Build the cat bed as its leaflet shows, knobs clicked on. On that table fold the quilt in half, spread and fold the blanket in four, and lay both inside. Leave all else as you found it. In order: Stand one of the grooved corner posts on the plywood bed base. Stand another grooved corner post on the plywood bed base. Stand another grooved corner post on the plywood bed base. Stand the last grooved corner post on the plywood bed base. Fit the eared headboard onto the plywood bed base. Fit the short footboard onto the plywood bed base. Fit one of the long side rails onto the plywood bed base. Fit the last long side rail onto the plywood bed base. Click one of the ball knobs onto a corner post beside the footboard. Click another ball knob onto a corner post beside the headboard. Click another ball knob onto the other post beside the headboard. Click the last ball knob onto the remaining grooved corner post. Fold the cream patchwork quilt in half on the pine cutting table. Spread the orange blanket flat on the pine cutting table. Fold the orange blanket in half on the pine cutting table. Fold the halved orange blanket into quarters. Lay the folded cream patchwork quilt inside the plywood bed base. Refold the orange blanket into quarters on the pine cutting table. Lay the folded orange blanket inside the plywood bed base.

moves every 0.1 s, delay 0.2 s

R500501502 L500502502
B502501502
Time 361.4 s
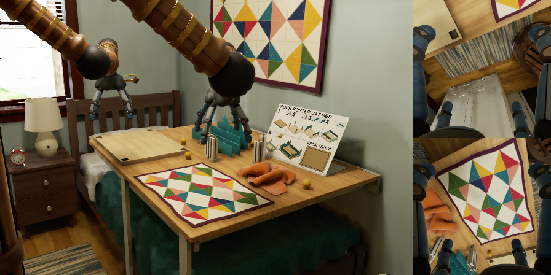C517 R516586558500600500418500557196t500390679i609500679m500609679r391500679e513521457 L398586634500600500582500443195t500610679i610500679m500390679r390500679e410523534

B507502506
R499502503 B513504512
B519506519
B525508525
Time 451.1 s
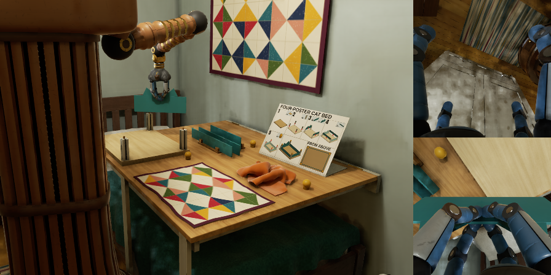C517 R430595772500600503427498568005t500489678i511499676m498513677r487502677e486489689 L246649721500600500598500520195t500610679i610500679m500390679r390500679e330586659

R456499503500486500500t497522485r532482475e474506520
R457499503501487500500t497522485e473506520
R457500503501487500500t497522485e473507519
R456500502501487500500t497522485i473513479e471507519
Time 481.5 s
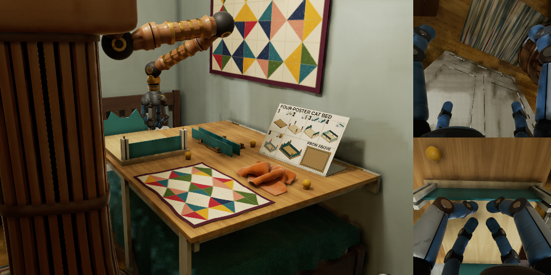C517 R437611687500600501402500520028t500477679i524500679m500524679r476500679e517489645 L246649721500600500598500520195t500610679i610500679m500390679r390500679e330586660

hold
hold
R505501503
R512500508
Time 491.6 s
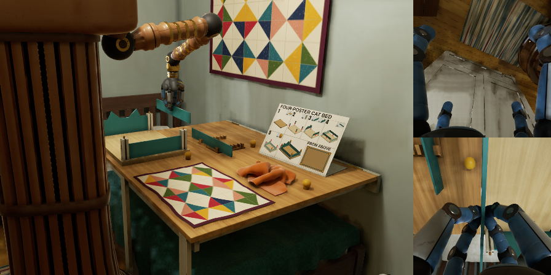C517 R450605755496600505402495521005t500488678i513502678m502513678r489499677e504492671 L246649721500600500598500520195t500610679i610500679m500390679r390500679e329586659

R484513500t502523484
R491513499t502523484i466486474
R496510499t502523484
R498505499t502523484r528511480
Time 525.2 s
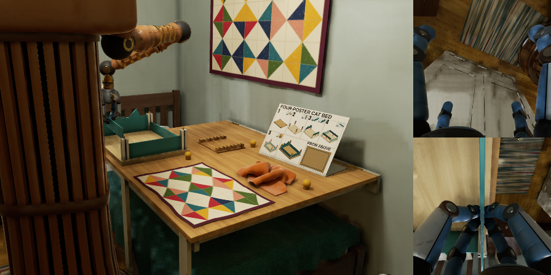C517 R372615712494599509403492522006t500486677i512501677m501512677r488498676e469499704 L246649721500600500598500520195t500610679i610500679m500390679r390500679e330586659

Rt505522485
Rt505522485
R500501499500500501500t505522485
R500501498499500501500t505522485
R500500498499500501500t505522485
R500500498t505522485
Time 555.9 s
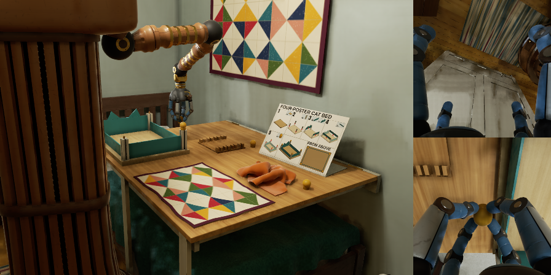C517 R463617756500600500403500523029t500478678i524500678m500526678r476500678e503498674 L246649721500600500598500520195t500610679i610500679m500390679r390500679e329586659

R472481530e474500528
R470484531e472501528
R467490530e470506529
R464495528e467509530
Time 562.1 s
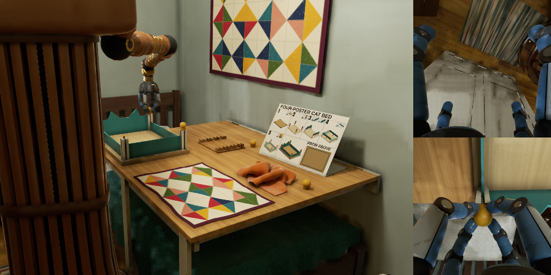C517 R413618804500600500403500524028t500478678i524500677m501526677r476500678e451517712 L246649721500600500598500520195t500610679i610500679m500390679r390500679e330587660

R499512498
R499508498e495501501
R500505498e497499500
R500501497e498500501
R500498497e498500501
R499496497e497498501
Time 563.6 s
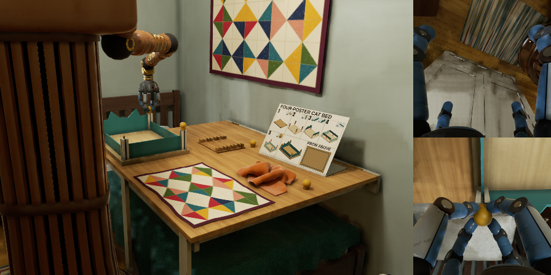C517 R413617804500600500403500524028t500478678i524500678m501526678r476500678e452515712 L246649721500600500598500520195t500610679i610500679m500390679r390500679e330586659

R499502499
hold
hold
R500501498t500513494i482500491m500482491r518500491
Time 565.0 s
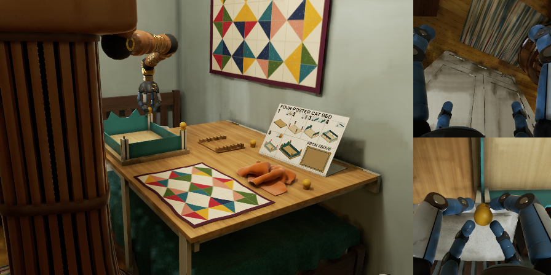C517 R413618804500600500403500524051t500465678i535500678m501536678r465500678e452515712 L246649721500600500598500520195t500610679i610500679m500390679r390500679e330586659

R499493498
R500485499
R503475498
R507470495500501500500e506482498 Le498498503
R520476491500506500500e515483494
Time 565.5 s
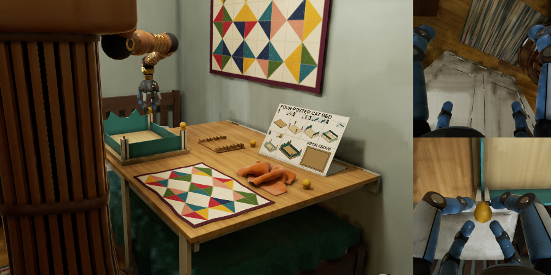C517 R413613804500600500403500524050t500465678i535500679m500535679r465500678e454511711 L246649721500600500598500520195t500610679i610500679m500390679r390500679e330586659

R533485487501511500500e525486490
R541492485501514500500e529487486
R543496483501515499500
R544498483501514499500
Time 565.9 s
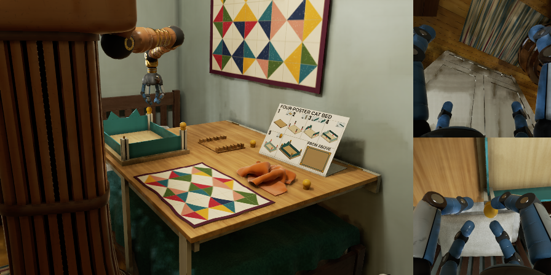C517 R421604801501600501405500532050t500465678i535500679m500535679r465500678e462505708 L246649721500600500598500520195t500610679i610500679m500390679r390500679e330586659

R544499483500514499500
R544498483500514499500e524493483
R544498484501514499500e522490483
R544498484501514499500e521493483
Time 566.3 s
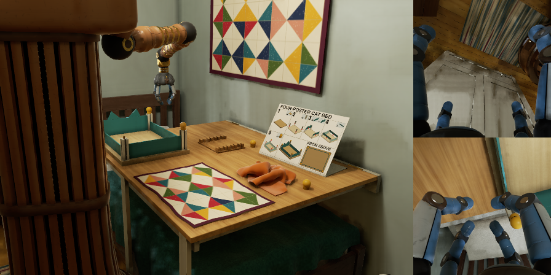C517 R444603792502600502417501555050t500465678i535500679m500535679r465500678e480499697 L246649721500600500598500520195t500610679i610500679m500390679r390500679e330586659

R544499483501514499500e521495482
R544498483501514499500e520495482
R544499483501514499500e518495483
R544502482501514499500e517498484
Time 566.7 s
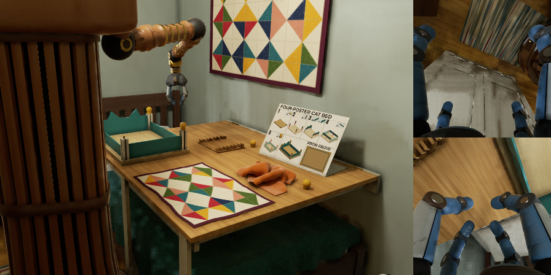C517 R464603785504600504431500572050t500465678i535500679m500535679r465500678e491495687 L246649721500600500598500520195t500610679i610500679m500390679r390500679e330586659

R543504481501513500500e517499483
R542506480501512500500
R542507480501512500500
R542508480501512500500
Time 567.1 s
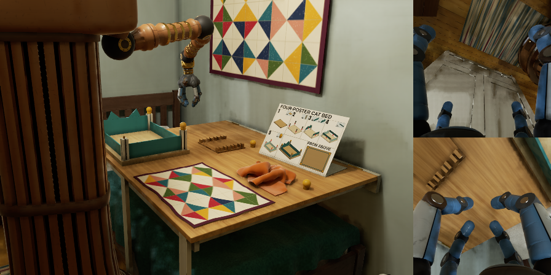C517 R483604777506600504447499585050t500465678i535500679m500535679r465500678e499494677 L246649721500600500598500520195t500610679i610500679m500390679r390500679e330586659

R542508480501512500500e514504483
R542508480501512500500e512502484
R542508480501512500500e512504483
R542508480501512500500e512507483
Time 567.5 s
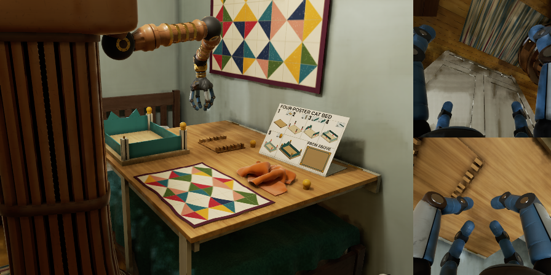C517 R500607769506600505462498592050t500465678i535500679m500535679r465500678e505495670 L246649721500600500598500520195t500610679i610500679m500390679r390500679e329586659

R542508480501512500500e510506486
R542508480501512500500
R542508480501512500500
R542508479501512500500
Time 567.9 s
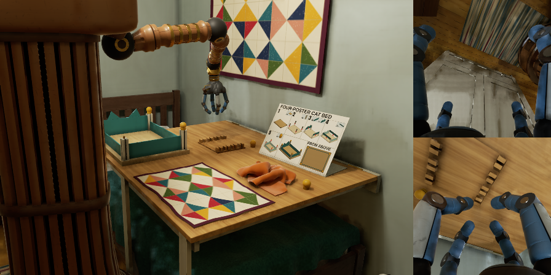C517 R521611760507600505482496598050t500465678i535500679m500535679r465500678e512498660 L246649721500600500598500520195t500610679i610500679m500390679r390500679e329586659

R542508479502512499500e508508488
R541508480502512499500e506507491
R541507480501512500500e505510491
R542509481501513500500e504514492
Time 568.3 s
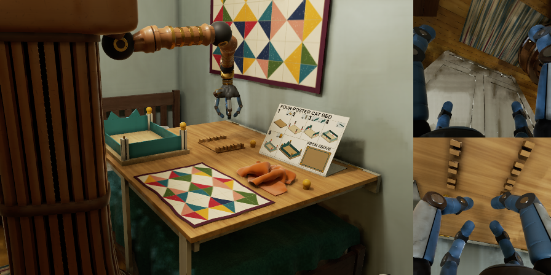C517 R540615750507600505501495600050t500465678i535500679m500535679r465500678e516502652 L246649721500600500598500520195t500610679i610500679m500390679r390500679e329586659

R541512481501512499500e503515495
R537520484501509499500e501522499
R532527488501506499500e498529505 Le500499502
R524532492e496532510
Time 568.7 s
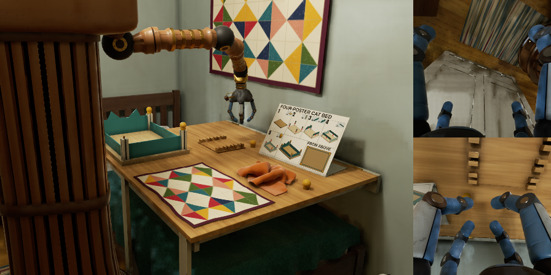C517 R559620742508600505519493598050t500465678i535500679m500535679r465500678e518509649 L246649721500600500598500520195t500610679i610500679m500390679r390500679e329586660

R517531496e493529513
R510525498500500499500e492524512
R506516499e493517511
R502508498e496510507
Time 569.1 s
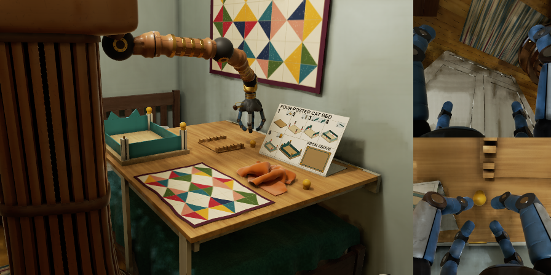C517 R569634739508600505523493597050t500465678i535500679m500535679r465500678e516521652 L246649721500600500598500520195t500610679i610500679m500390679r390500679e329586660

Re498503505
hold
hold
hold
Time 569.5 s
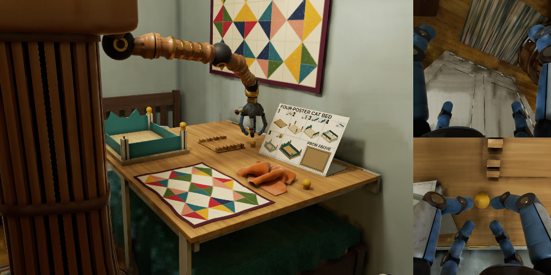C517 R571637739508600505523493597050t500465678i535500679m500535679r465500678e516523653 L246649721500600500598500520195t500610679i610500679m500390679r390500679e329587660

hold
hold
R498499500
hold
hold
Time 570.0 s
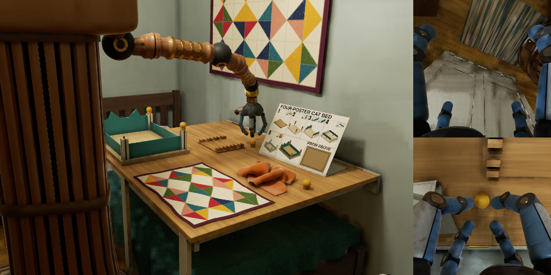C517 R570637739509599505523493597050t500465678i535500679m500535679r465500678e516523653 L246649721500600500598500520195t500610679i610500679m500390679r390500679e329586660

hold
R500505498i499500499m500499499
R500510498t500504498i493500497m500493497r506500498
R500516498t500501500i498500500m500498500r501500500
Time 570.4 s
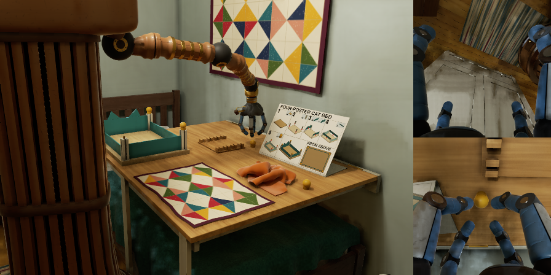C517 R570637739509599505523493597050t500465678i535500679m500535679r465500678e515524653 L246649721500600500598500520195t500610679i610500679m500390679r390500679e329586660

R500520498t500502499i497500499m500497499r503500499
R500521498t500507498i490500496m500490496r510500496
R500520497t500500501i501500501m500501501r499500501
R500516498t500500501i498500500m500499500r501500500
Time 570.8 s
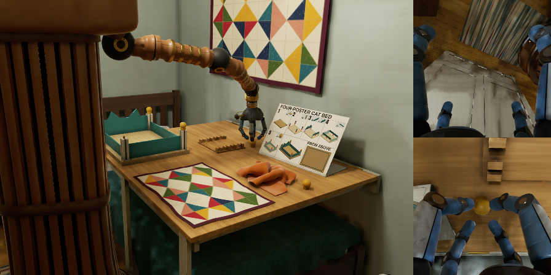C517 R571644739508600505523493597044t500467677i531500677m500531677r468500677e514529655 L246649721500600500598500520195t500610679i610500679m500390679r390500679e329587660

R500512498t500496502i507500503m500507503r494500503
Rr497500502
R499501498
hold
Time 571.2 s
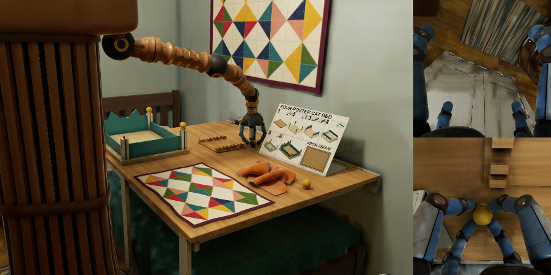C517 R571651739508600505523493597044t500468678i531500678m500531678r468500678e511536657 L246649721500600500598500520195t500610679i610500679m500390679r390500679e329587660

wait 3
Rt500504500i496500500m500496500r505500500
hold
Rt500505500i495500500m500496500r506500500
Rt500504500i495500500m500496500r506500499
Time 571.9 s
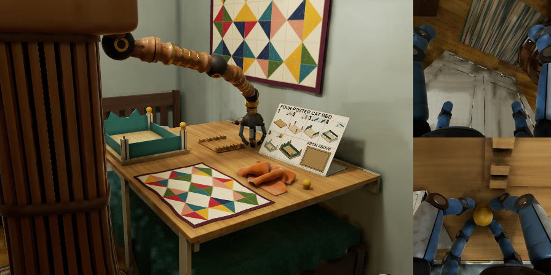C517 R571651739509599505523493597041t500470679i530500679m500530679r470500679e512536657 L246649721500600500598500520195t500610679i610500679m500390679r390500679e329587660

Rt500504500i495500500m500496500r506500499
Rt500504500i495500500m500495500r505500500
Rt500505500i500500499m501500500r500501500
Rt500504498i492500496m500493497r508500496
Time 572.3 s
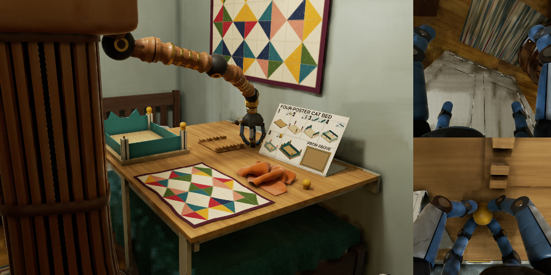C517 R571651739509599505523493597033t500475679i527500680m500527679r475500679e512536657 L246649721500600500598500520195t500610679i610500679m500390679r390500679e329586660

Rt500513492i478500488m500479488r522500487
Rt500520487i467500480m500467479r533500479
Rt500522486i465500477m500465477r535500477
Ri465500478m500466478r533500478
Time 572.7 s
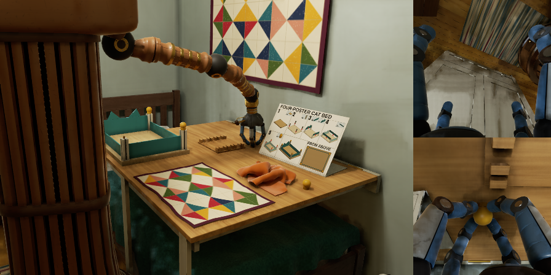C517 R571651739509599505523493597029t500477678i525500678m500526678r477500678e511536657 L246649721500600500598500520195t500610679i610500679m500390679r390500679e329587660

Rm500466479
hold
Ri466501478r533501479
R498496499e499495503
R496489498e502486499
R494478497
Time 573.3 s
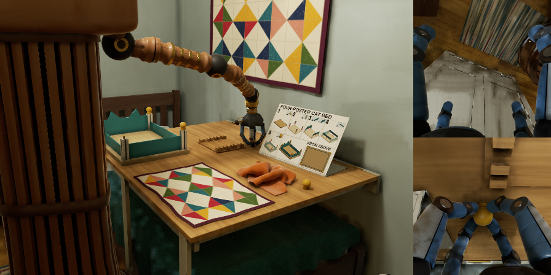C517 R571651739509599505523493597029t500477677i525500678m500526678r477500678e512535657 L246649721500600500598500520195t500610679i610500679m500390679r390500679e329587660

R492468496501500500500
R488462496
R487455496e509461490
R481454497500499501500
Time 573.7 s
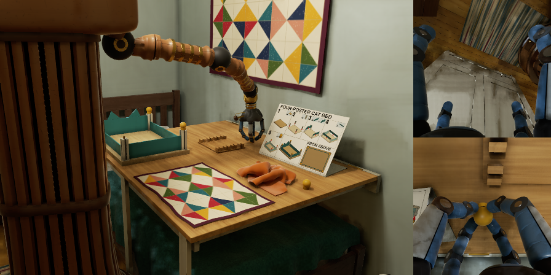C517 R568640738509599506523492597029t500477677i525500678m500526678r477500678e517522650 L246649721500600500598500520195t500610679i610500679m500390679r390500679e329586660

R473458498499497501500
R463469500499493501500
R456479503500490501500e500476498
R451487505500489501500e497478502
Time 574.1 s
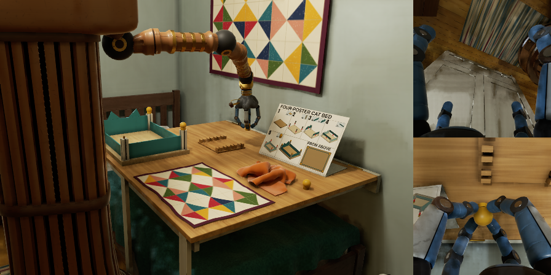C517 R559622738509599506519492598029t500477677i525500678m500526678r477500678e520505644 L246649721500600500598500520195t500610679i610500679m500390679r390500679e329586660

R449489505500489501500e496481506
R449490505499489501500
R450489505500489501500
R450490505500488501500e494486508
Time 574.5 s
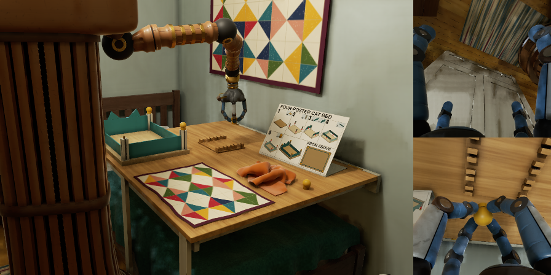C517 R540616740508599508505492600029t500477677i525500678m500526678r477500678e519497644 L246649721500600500598500520195t500610679i610500679m500390679r390500679e329586660

R451489504500488500500
R450490504500489500500
R450490504499489501500e492490513
R450490504499489501500e491489514
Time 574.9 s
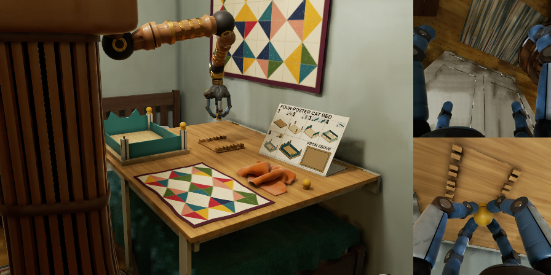C517 R516611744507599509485492599029t500477677i525500678m500526678r477500678e516488647 L246649721500600500598500520195t500610679i610500679m500390679r390500679e329586659

R451489505500489500500e490489515
R450490505500489500500e490492516
R451490504500489501500e489493517
R451490504500489501500e488493518
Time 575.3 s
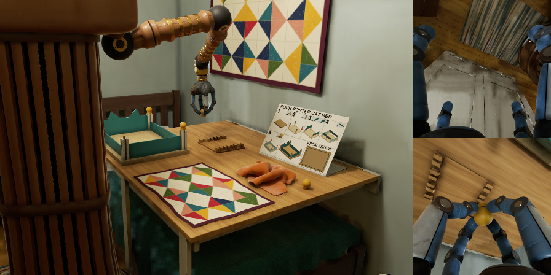C517 R494607747506599510469492595029t500477677i525500678m500526678r477500678e512483653 L246649721500600500598500520195t500610679i610500679m500390679r390500679e329586659

R451490504500489500500e487495520
R450491504500489500500e491505518
R449493503500489501500e494515517
R450495502500489501500e491510519
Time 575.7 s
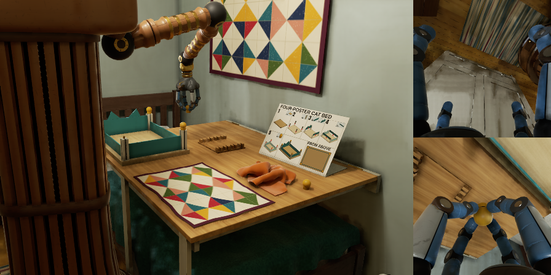C517 R472602750504599510453493588029t500477677i525500678m500526678r477500678e508481661 L246649721500600500598500520195t500610679i610500679m500390679r390500679e329586659

R450498501500490500500t500520488i465502478m501466478r533502479e485503524
R449499500500490500500e482502526
R448500500500490500500e481503526
R449500500500490500500e479502526
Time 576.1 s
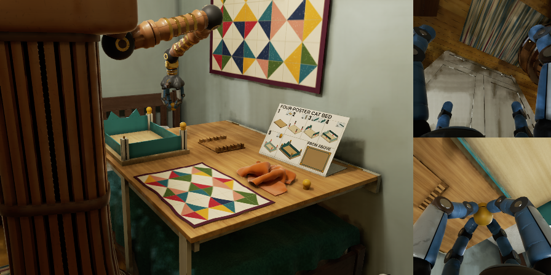C517 R450600751502599511439493579029t500477677i525500678m500526678r477500678e503484670 L246649721500600500598500520195t500610679i610500679m500390679r390500679e329586659

R449500500500490501500e478503526
R450500500500490501500e477504526
R450500500500490500500e474504527
R449500500500490500500e472505527
